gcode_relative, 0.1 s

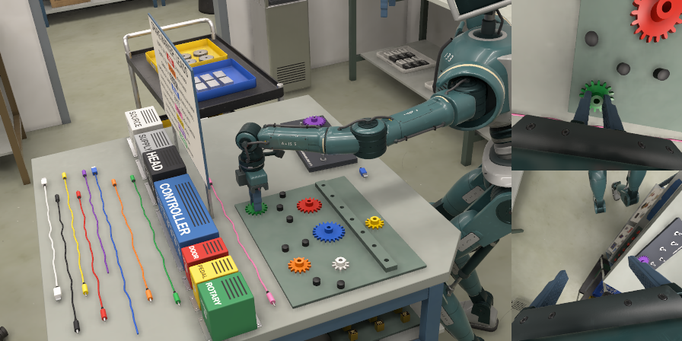R 355 -218 351, 0 0 -100, 0 100 0, 110. L 548 514 26, 0 0 -100, -65 76 0, 21. Base. Camera -62 1774 986, 37 -77 -52, -92 -38 -8

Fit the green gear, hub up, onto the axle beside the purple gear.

T2 G91 G1 X-0.2 Y-1.4 Z11.0 A0.0 B0.0 C0.0 S0.1
